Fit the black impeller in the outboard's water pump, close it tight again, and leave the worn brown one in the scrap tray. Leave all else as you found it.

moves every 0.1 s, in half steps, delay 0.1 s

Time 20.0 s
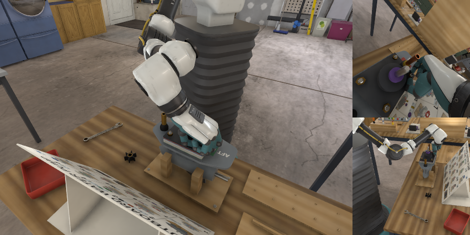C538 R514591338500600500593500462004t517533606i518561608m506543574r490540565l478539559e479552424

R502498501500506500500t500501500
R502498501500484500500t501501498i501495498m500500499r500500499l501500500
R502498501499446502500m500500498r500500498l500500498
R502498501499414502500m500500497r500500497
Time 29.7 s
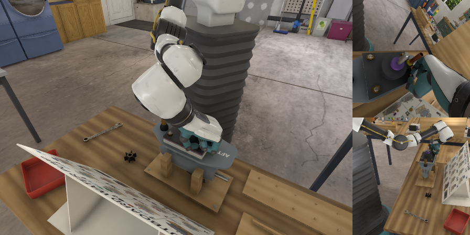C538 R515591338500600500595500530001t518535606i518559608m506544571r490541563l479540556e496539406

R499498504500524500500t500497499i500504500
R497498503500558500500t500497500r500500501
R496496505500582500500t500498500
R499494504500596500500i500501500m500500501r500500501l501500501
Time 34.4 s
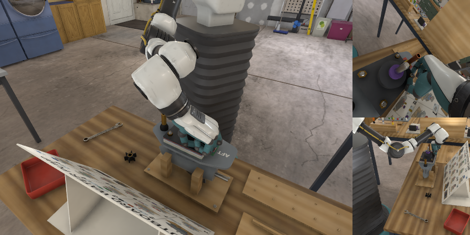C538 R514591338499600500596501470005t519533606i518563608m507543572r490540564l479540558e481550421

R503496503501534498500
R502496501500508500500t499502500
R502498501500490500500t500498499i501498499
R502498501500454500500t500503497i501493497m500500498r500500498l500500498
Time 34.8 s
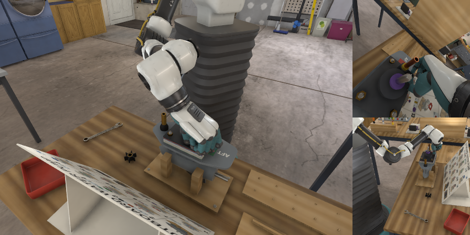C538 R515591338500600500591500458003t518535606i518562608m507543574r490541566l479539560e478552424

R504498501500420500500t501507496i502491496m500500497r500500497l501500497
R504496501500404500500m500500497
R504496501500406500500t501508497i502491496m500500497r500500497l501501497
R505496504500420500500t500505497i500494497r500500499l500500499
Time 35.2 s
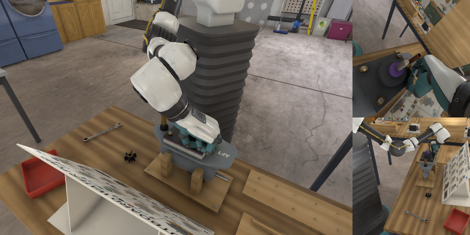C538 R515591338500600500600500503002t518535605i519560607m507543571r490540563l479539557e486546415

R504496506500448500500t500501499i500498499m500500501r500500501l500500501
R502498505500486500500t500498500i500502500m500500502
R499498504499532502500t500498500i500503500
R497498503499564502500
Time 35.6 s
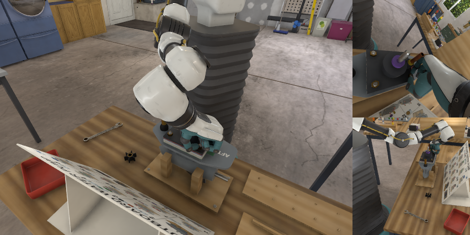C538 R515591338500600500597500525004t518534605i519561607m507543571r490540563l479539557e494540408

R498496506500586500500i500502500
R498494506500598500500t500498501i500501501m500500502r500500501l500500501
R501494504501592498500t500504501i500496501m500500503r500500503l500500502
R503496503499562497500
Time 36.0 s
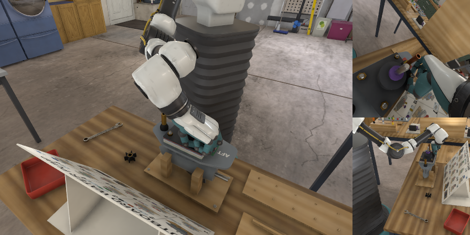C538 R514591338499600500595501468005t518533606i518562608m507543573r490540565l479539558e480550421

Ri499500500
Rt500499499i500498499
R502498501500484500500t501502498i501496498m500500499r500500499l500500499
R502498501502446501500m500500498r500500497l500500498
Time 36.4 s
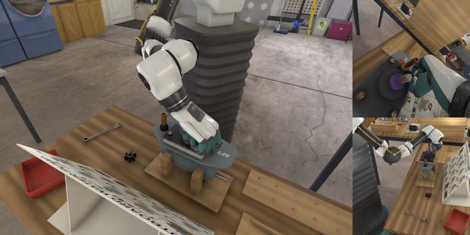C538 R515590338500600500590500457003t517534606i518560608m507543574r490540566l479539559e478552424

R502498501501414503500m500500497
R504498501500404500500t500503499i500496498l500500498
R503498503500408500500i501495498m500500498r500500498
R502498505500426500500t500502500i501497499r500500499
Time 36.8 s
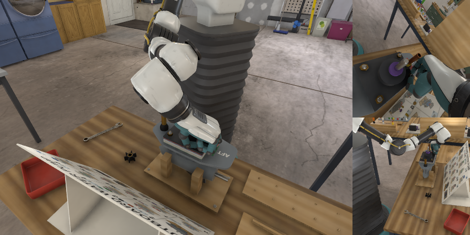C538 R515591338500600500599500514001t518535605i518560608m507543571r490540563l478539557e491543410

R502496507500454500500t500499500i501500500m500500501r500500501l500500501
R500496506500496500500t500497500i500503500
R499498504499540502500t500497500i499504500
R497498503499570502500
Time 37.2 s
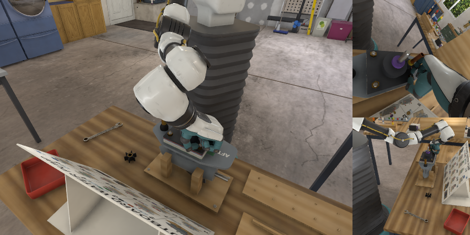C538 R515591338500600500597500524005t518533605i519562608m507543572r490540564l478539558e494541408

R499496504498590499500m500500501r500500501l500500501
R499494504498600499500t500499501m500500502
R501494504499588497500t499504501i500495500m500500502r500500502l501500502
R503494503499554497500
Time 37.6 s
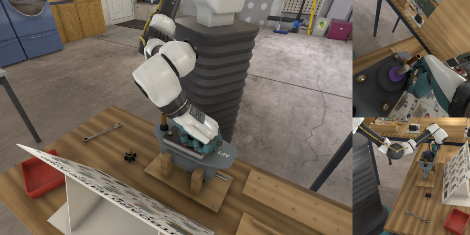C538 R514591338499600500596501471007t518532606i518563608m507543573r490540565l478539559e483549419

R504496501i499500500
Rt500501500i500502499
R502498501500478500500t501503497i501494497m500500499r500500499l500500499
R502498501500438500500t501509494i502488494m500500497r500500497l500500497
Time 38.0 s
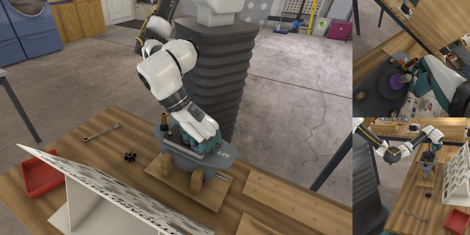C538 R515591338500600500592500460002t518535606i518561607m507543574r491540566l479539560e479551424

R504498501500410500500t501513492i503485492
R504498501500404500500m500500497r500500497l501500497
R504498501500410500500t502513493i503486493
R503496503500432500500t501506497i501494497m500500499
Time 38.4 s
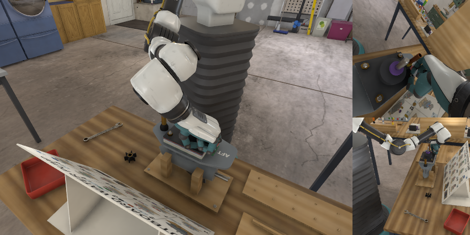C538 R515591338500600499599500516001t517535605i518559607m507543570r491540562l479539556e492543410

R502496505500462500500t500499500i500501500m500500501r500500501l499500501
Rt500497501i500503500
hold
Rm500500501r500500501
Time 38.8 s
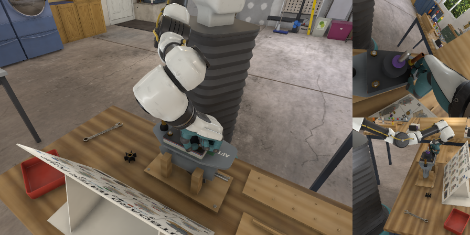C538 R515591338501600500595500532005t518533606i518561607m507543571r491540563l478539557e496539406

Rt500499499i499502500m500500502r500500501l501500501
Rt500499499m500500502r500500502l501500502
Rt500498500m500500502
Ri500501501r499500502
Rm499500501l500500501
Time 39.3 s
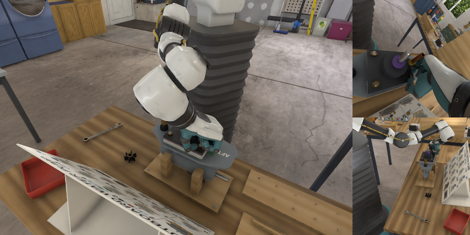C538 R515591338500600500595500532007t518531606i518563607m507543573r491540565l479539559e496539406

hold
R499496502500506500500
R499496502499534502500
R499498504499564502500m500500501
R498496506500586500500
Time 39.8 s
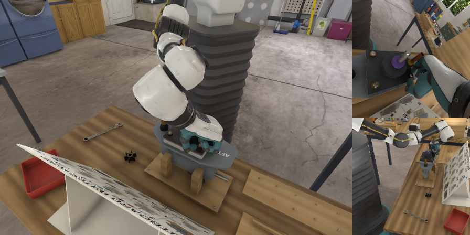C538 R515591338499600500598501520008t518530606i518564608m506543574r490540566l479539559e491543411

R498496506501598498500
R501494504499592497500t500505500i500495500
R503496503499562497500
R504496501500528500500i501494500
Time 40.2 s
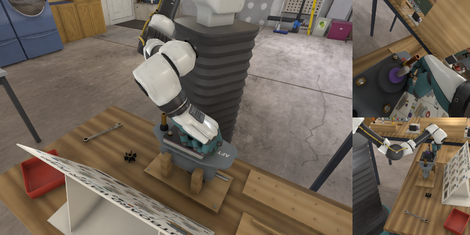C538 R514591338499600500595501468007t518531606i518563608m506543574r490540566l479539559e480550422

R502498501500506500500i500500499
R502498501500484500500t500501498i501495497m500500499r500500499
R501498503500446500500t501508495i502490494m500500497r500500497l500500497
R502498501500414500500t502513493i503486492l501500497
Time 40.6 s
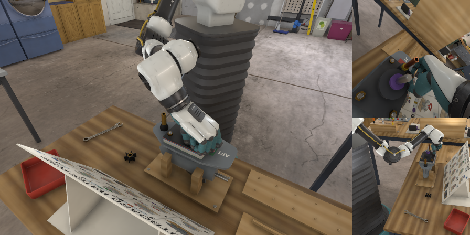C538 R515591338500600500593500462002t518534606i518560608m506543574r490540565l479539559e480550422

R502498501500402500500m500500497r500500497
R503498503500408500500t501514493i501485492m500500497r500500497l501501498
R502498505500426500500t502507497i498491496m500500499r500500499l500500499
R502496505500456500500t502500500i499498499m500500502r500500501l500500501
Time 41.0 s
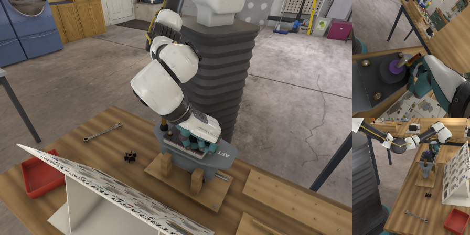C538 R515591338500600500598500521001t516535605i521559608m506543570r490540562l479540556e495540407

R501498504499496502500t502497501i500503500m500500502r500500502
R497498503499540502500t501496502i500504500
R496498505499570502500
R498494506500590500500t500499499
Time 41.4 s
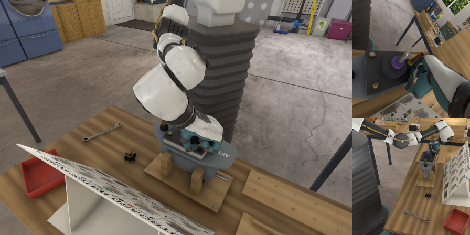C538 R515591338499600500598501518006t517532607i521562608m506543572r490540563l479540557e490544411

R501494504500600500500i499501500m500500501r500500501l500500501
R501494503499586497500t500506499i497495500m500500503r500500503l500499503
R503496503499554497500t500505500
Ri498500500
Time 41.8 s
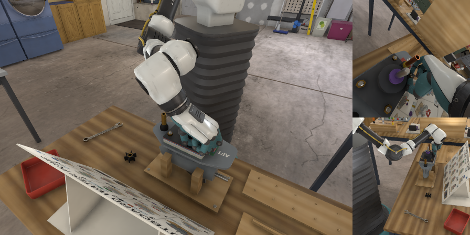C538 R515590338500600500592500461003t517534606i519561608m506543573r490540565l478539559e479552424

R502498501500504500500t500499499i500497498
R502500501500476500500t501506496i502491495m500501498r500501498l501501498
R502500501500438500500t502511494i503486493m500500497r500500497
R502498501500410500500t502514493i503486492m500500497r500500497l501500497
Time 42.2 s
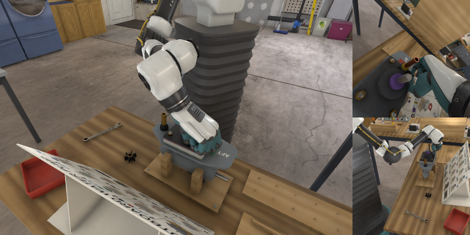C538 R515591338500600500594500465002t517534605i518560607m506543573r490540565l479539559e481550421

R503498503500404500500i502485492m500500497r500500497l501500497
R503498503500408500500m500500497l500500498
R502498505500432500500t501506497i501493497m500500499r500500499l500501500
R502498505500462500500t500499500i501500500m500500502r500500502l500500502
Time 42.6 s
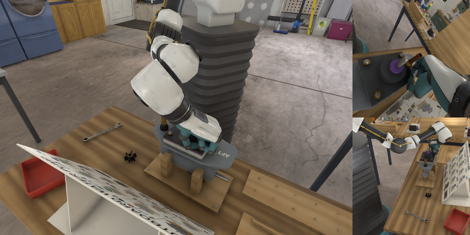C538 R515590338500600500597500523001t517535606i519559608m506543569r490540562l479539556e495540407

R501498504499506502500t500497501i500503500
R497498503499546502500t500497500i500504500
R497498503500574500500i500503500
R499496504500592500500i500502500
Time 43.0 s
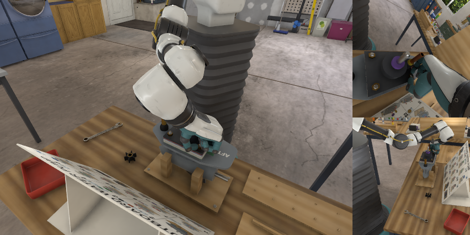C538 R515591338499600500599501515006t517532606i519562607m506543571r490540564l479539558e489544412

R501494504501602498500t500501501i499499501m500500503r500500502l500500502
R502494505501582498500t500504501i499495500
R503494503499548497500t501504501
Rt501504500i500500499
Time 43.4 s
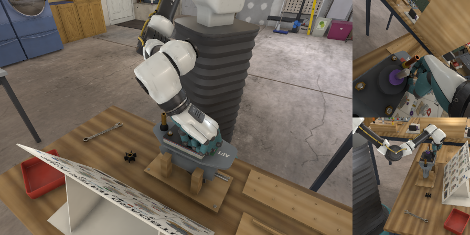C538 R515590338500600500592500460003t517534606i518561608m506543574r490540566l479539559e479552424

R500498500500500500500t501502498i501496498
R501500503500468500500t501508495i502491495m500500497r500500498l500500498
R503500503500430500500t502512492i503486492r500500497
R504498501499408502500t502513493i503486492m500500497r500500497l501500497
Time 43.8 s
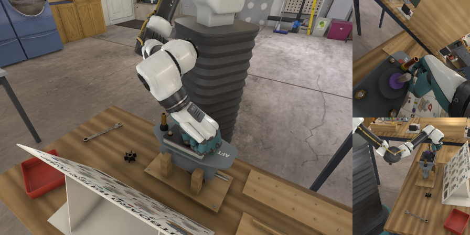C538 R515590338500600500594500467002t518535606i519560607m506543572r490540565l479539559e481550420

R503498503500406500500t502511494i501487493m500500497r500500497
R503498503500414500500t502510495i498487493l501500498
R502498505500438500500t501504498i498495498m500499500r500501500l500501500
Rt500499500i500501500m500500502r500500502l499500501
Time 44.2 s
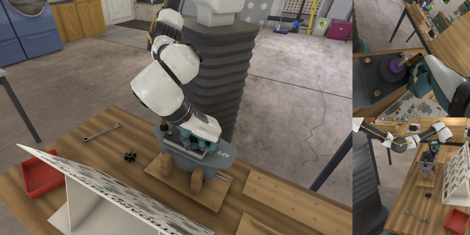C538 R515591338500600500597500525000t517535605i523558607m506543569r490540562l479539556e496539406

R499498504499514502500t500497500i501503500
R497498503499552502500t500497501
R496498505500578500500
R498494506498594499500t500499500i499502500m500500501l501500501
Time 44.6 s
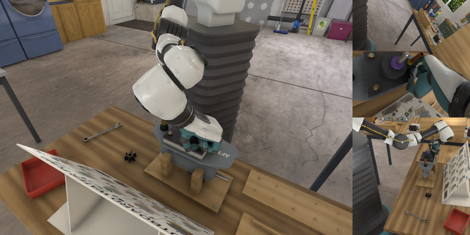C538 R515591338499600500599501513005t517532606i523561607m506543571r490540564l478539557e489545413

R501494504498600499500t501503500i497500500m500500503r500500503l501500503
R503494503499576497500t501505500i496496500
R504496501499540497500i496500500
hold
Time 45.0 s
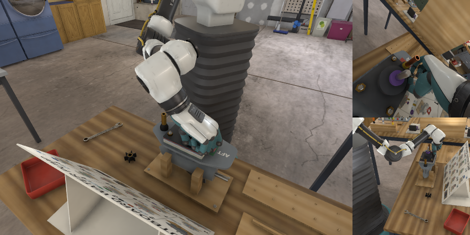C538 R515591338499600500592500462003t517534606i520561608m506543573r490540566l479539559e479551423

R502498501500496500500t501503498i500496498m500500499r500500499l500500499
R502498501502462501500t501508495i502489495m500500497r500500497l500500497
R504498501502424501500t502513492i503485492
R504498501500406500500t501510495i502489495m500500497r500500497l501500497
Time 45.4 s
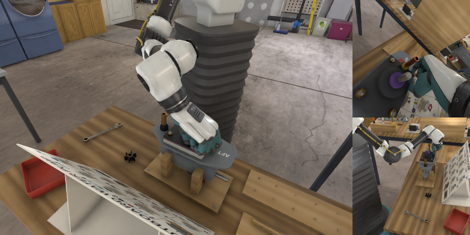C538 R515591338500600500595500470001t518536606i519560607m506543572r490540564l479539558e483549419

R503496503498406499500t501507496i501493496m500500497r500500497
R503496503500416500500t501506497i501494497m500500498r500500498
R502496505500444500500t500502499i500498499m500500501r500500501l500500501
R502496505500474500500t500499500i500501500m500500502
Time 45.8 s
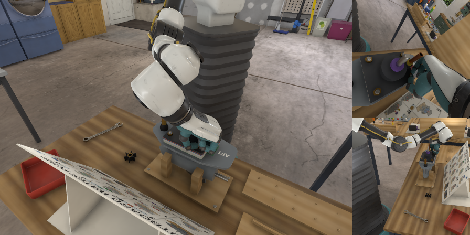C538 R515591338500600500596500527001t518535606i518560607m506543569r491540562l479539556e496539406

Rt500496501i500503500
hold
Rt500498500
Rm500500502r500500501l500500501
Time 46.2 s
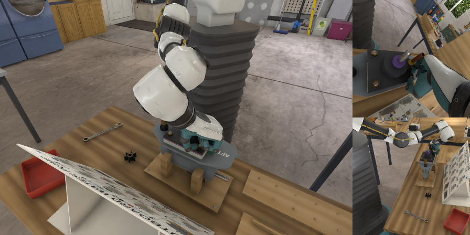C538 R515591338500600500594500533006t518532606i518562607m506543571r491540563l479539557e497538406

Rt499499500i499501501r500500502l500500502
Rm500500503
Rt500499500r499500502
Rt500499500l500500501
hold
R501496504500518500500
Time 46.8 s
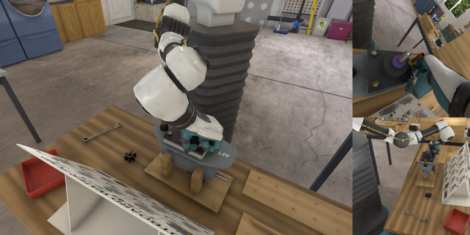C538 R515591338500600500595500533008t517531606i518563608m506543574r490540566l479539559e497538406

R499496502500548500500
R497496503500574500500
R498496506500590500500
R500496506500600500500t500502500i500497500
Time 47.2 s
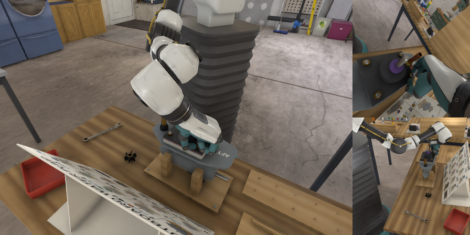C538 R515591338499600500600501493008t517530606i518563608m506543574r490540566l479539560e485547416

R502496505501582498500t500505500i501495500
R503494503499546497500i500497500
R502496501i500500499
R500498500500500500500t500498500i500498499
